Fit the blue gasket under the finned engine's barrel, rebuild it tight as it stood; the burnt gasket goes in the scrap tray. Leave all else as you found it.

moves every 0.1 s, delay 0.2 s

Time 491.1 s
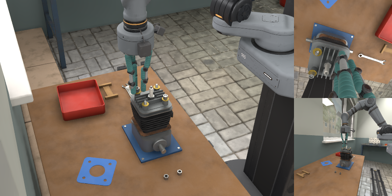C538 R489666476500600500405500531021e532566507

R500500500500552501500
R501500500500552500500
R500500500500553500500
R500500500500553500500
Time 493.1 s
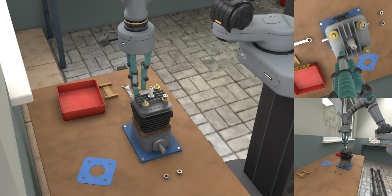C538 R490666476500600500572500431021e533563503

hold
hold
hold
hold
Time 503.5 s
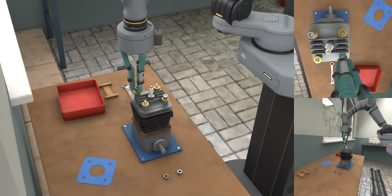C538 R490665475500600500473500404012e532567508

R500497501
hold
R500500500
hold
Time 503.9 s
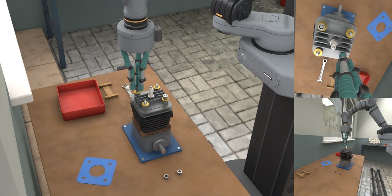C538 R490664476500600500483500401012e532566509

R500499500
R500491500
R500482498500502500500
R502478488500512500500
R505479475500524500500
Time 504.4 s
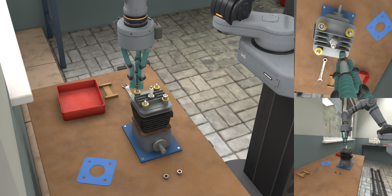C538 R489660475500600500482500402012e533565509

R507490464501535500500
R509502457501542500500
R509511455500546500500
R509517457500547501500
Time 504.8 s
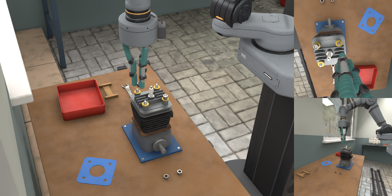C538 R493655461500600501437501422012e534566500

R508523462499546501500
R507529466499546501500e495516476
R505536473499547500500
R504541479499547501500
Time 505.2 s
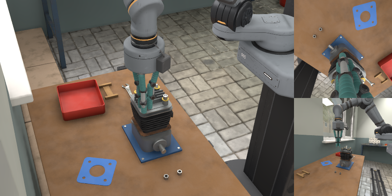C538 R497665444500600501402500482012e532572486

R504543481499547501500
R504544481499546501500
R504544482499546501500
R503544482499546501500
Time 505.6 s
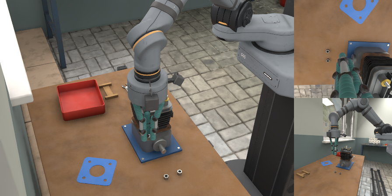C538 R499684435501600501414500550012e528581475

R503543483499545501500
R502542487499540501500
R501535492499525501500
R500526497499510501500
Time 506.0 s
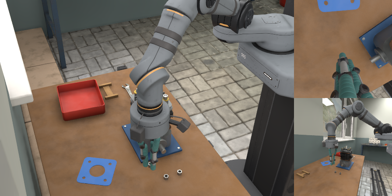C538 R500703428501600501463499593012e525593466

R500517500499503501500
R501512501
R500506501
hold
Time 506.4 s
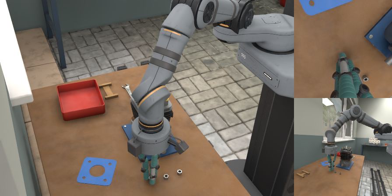C538 R500711427500600500472500596012e524598463

hold
R500502500500500500514
hold
hold
hold
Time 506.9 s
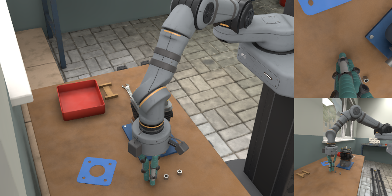C538 R500712427500600500472500596015e524598463

hold
hold
R500493501
R500482501
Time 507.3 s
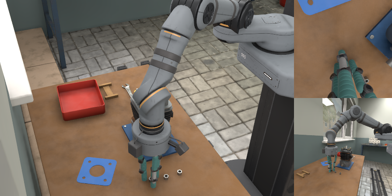C538 R500712427500600500472500596026e524598463

R501468504500510500500
R503456510500525500500
R504450516500537500500e511468525
R505450521501543499500
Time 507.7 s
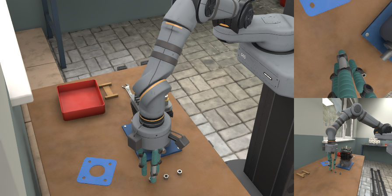C538 R501702428500600499483500599026e527588468

R506450523501545499500
R506450522501545499500
R507451523501545499500
R507452526501546500500
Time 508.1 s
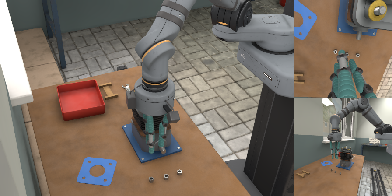C538 R503679437500600499545501589026e533574481

R509459533501546500500
R512471542501546499500
R513482547501544499500
R512490547501541499500
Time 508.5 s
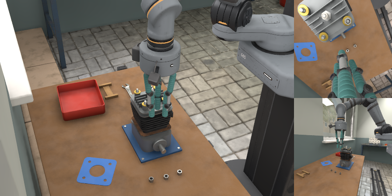C538 R506660450499600499592502540026e541563497

R510503535501530499500
R505519516501514499500
R501526503
R499522499
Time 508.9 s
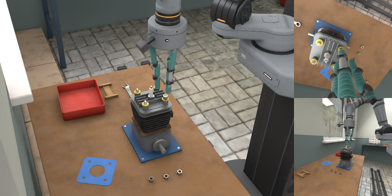C538 R511658467499600499599501489026e546559507

R500513500501500500474
R501504501500500500500
hold
hold
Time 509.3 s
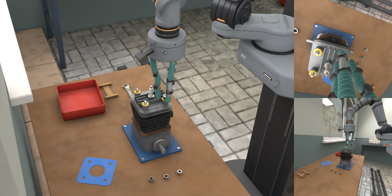C538 R510667467500600500599500488025e543561505

hold
hold
hold
hold
